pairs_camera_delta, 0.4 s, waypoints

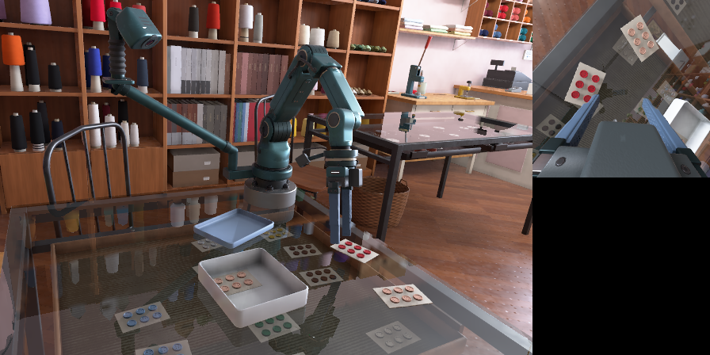R 154 116 831, 1 100 4, -43 4 -90, 80. Camera 426, 8 -94 -32

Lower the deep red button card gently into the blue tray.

position x=+54 y=+18 z=+48 rotation rx=+4.5 ry=+19.4 rz=-5.8
